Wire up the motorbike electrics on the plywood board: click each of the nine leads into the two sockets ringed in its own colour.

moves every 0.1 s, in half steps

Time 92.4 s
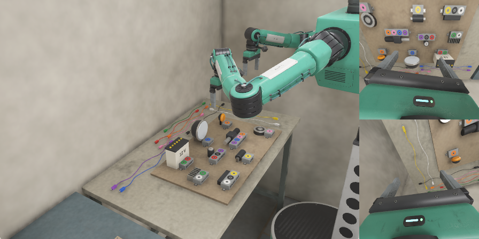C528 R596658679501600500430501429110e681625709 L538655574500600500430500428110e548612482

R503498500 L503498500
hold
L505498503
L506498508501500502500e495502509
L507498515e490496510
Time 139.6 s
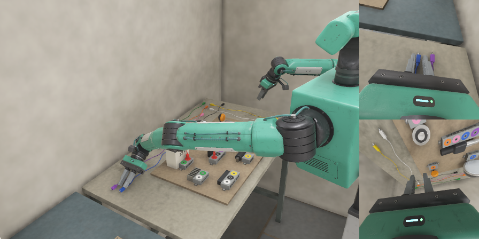C528 R599678630470591530429500429022e708635609 L421724515453557433418500557020e488643482

L496524488
L501516494500500500500
L502508496
hold
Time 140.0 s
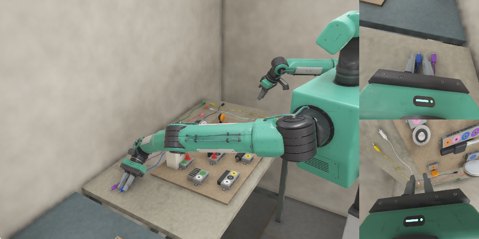C528 R599678630470591530429500429022e708635609 L421726514453557432418500557020e489647483

hold
L503504498
L503502498502500499480
hold
L502500496
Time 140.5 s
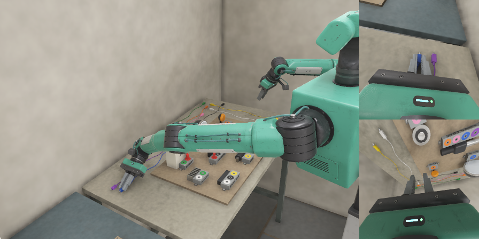C528 R599678630470591530429500429022e708635609 L421726514453557432418500557011e489646483

hold
hold
hold
L505478503502500499500
R500498497498500501500 L513454513503498498500
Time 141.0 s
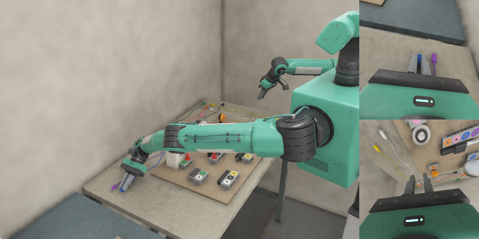C528 R599678630470591530429500429022e708635609 L422725515453557433418500557011e488645482

L524432527509492493500e491452505
L537424540515488490500
L544422552521482488500
L549428555526478484500
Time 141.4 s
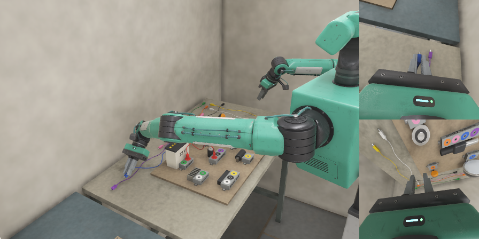C528 R599678630470591530429499429022e708635609 L428710523463567436413500550011e486634481

L549434555529478485500
L548440554528478488500
L549444555528478488500e505470509
L549446555530480489500
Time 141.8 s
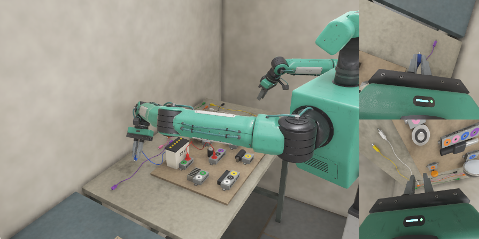C528 R599678630470591530429499429022e708635609 L438698534478581445407500537011e485626481

L548446554531480491500
L547448552529478492500
L547446552531478493500
L547448552531478493500
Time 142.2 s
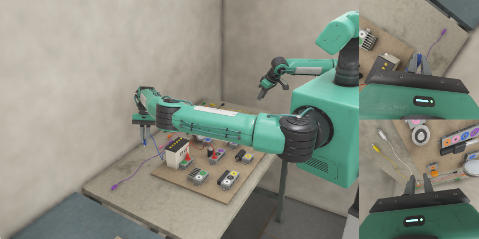C528 R599678630470591530429499429022e708635609 L449686548492593465402500520011e484621479

L545448553532478495500e498480494
L547448555532478495500e499476496
L551442554532478498500
L553440550530478499500
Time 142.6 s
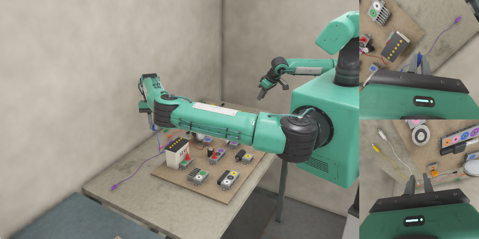C528 R599678630470591530429499429022e708635609 L460674560500599486400500504011e483615476

L554434549528476500500
R499498496 L557432546527474502500
R493496485501500502500 L562426543525472503500
R484494474502498503500 L563420537522472503500e504466499
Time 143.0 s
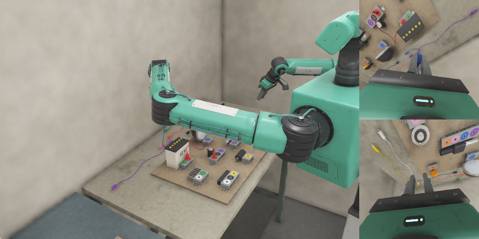C528 R598678629469590530429499429022e708635609 L472660570499600507401500485011e482610473

R474492462505498503500 L565418533518470503500e510458510
R467494455507498505500 L565416527514470504500e514458514
R454496452507496509500 L566416522511470504500e517456515
R444500452509494511500 L567414516510470503500e520452522
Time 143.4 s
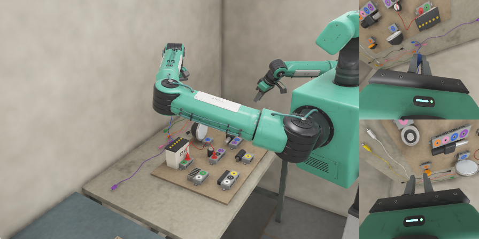C528 R592677622466588533430500428022e702637611 L485644576494598516406500466011e484601475

R438502455510492512500 L566416512506472501500e524452524
R433504458511490514500 L566414509504470502500
R432508462511490514500 L566412506502470503500
R431510468512490516500 L566412506501470502500
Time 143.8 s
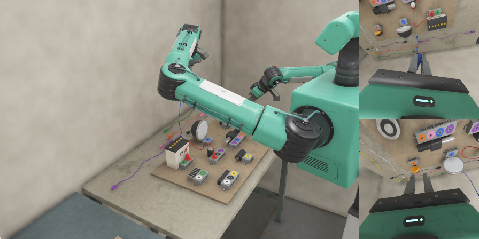C528 R576679613455581537436500423022e691642613 L501623579488597519418500443011e490589479

R431510471512488516500 L565414504503472500500e541446532
R429510472512488516500 L566414506501472502500e546444532
R432510475511488517500 L568412505502470503500e552444533
R437512479510490515500 L565414504502470503500e555448533
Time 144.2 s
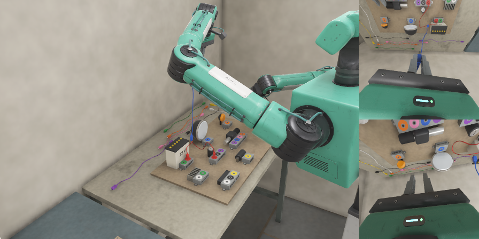C528 R561681608443572540443500418022e680649614 L515605580483597516432500427011e500577485

R449510482507492512500 L559422504501474502500e553456532
R459506487506494511500 L551432503501478502500e549462530
R470504491505494509500 L537450501501484502500e539472523
R480502491504496505500 L524466498501490502500
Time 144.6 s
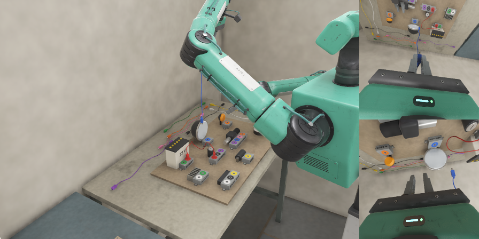C528 R552684606436566540446499416022e675653613 L525592581479597514444500417011e510568490

R489500493 L510484497
L502494496502498499500
hold
hold
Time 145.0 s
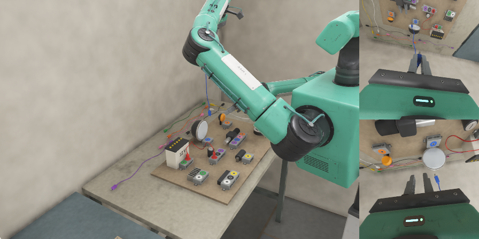C528 R550684605435564540447500415022e673654613 L527589582479597514447501415011e512567490

hold
hold
R502498499
R502498499
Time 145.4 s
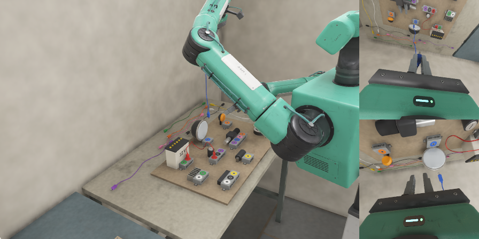C528 R550684605435564540447500415022e674654613 L527589582479597514447501415011e512567490

hold
hold
hold
hold
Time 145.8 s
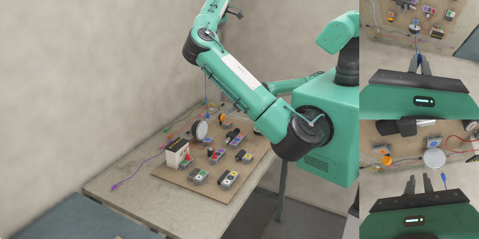C528 R550684606435564540447500415022e674653613 L527589582479597514447501415011e512567490

hold
hold
hold
hold
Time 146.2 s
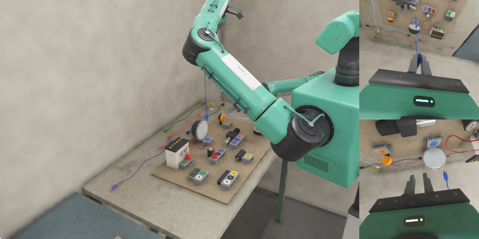C528 R550684606435564540447500415022e674653613 L527589582479597514447501415011e512567490

hold
hold
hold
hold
